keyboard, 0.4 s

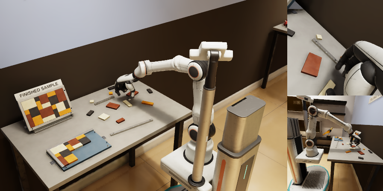R -113 1080 1767, -6 100 4, -80 -7 59, 38, tips 21 26 166, 21 107 167, 9 61 106, -14 57 94, -31 55 85. Base. Camera 1982, 1 52 86, 100 -2 0

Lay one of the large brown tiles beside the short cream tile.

> d35 f12 w83 k1 q2 l1
